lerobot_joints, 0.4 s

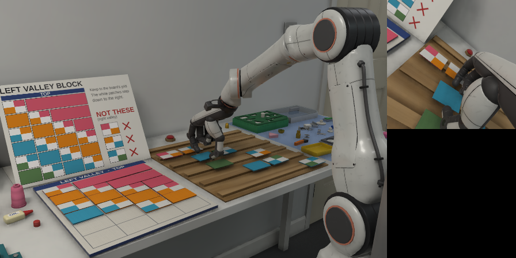R joints 15 12 107 11 32 -38, 663 -108 20, -2 -1 -100, 100 1 -2, 33, tips 21 28 161, 22 104 162, 9 62 105, -14 57 93, -31 56 84. Torso joints 316. Base. Camera -243 666 479, 75 -60 -30, -62 -78 2
{"j1.pos": 15.3, "j2.pos": 11.8, "j3.pos": 106.5, "j4.pos": 11.0, "j5.pos": 32.4, "j6.pos": -38.3, "grip.pos": 24, "thumb_x.pos": 21.5, "thumb_y.pos": 28.3, "thumb_z.pos": 160.9, "index_x.pos": 22.0, "index_y.pos": 104.3, "index_z.pos": 162.0, "middle_x.pos": 9.1, "middle_y.pos": 61.6, "middle_z.pos": 105.0, "ring_x.pos": -13.6, "ring_y.pos": 56.7, "ring_z.pos": 93.5, "little_x.pos": -30.6, "little_y.pos": 55.5, "little_z.pos": 84.2, "t1.pos": 315.8, "forward.pos": 0.0, "left.pos": 0.0, "turn_left.pos": 0.0}

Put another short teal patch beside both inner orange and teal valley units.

{"j1.pos": 15.3, "j2.pos": 12.4, "j3.pos": 107.1, "j4.pos": 12.2, "j5.pos": 31.1, "j6.pos": -38.9, "grip.pos": 17, "thumb_x.pos": 23.6, "thumb_y.pos": 34.3, "thumb_z.pos": 154.6, "index_x.pos": 24.2, "index_y.pos": 96.0, "index_z.pos": 156.7, "middle_x.pos": 9.1, "middle_y.pos": 61.5, "middle_z.pos": 104.8, "ring_x.pos": -13.6, "ring_y.pos": 56.7, "ring_z.pos": 93.6, "little_x.pos": -30.4, "little_y.pos": 55.5, "little_z.pos": 84.3, "t1.pos": 315.8, "forward.pos": 0.0, "left.pos": 0.1, "turn_left.pos": 0.0}
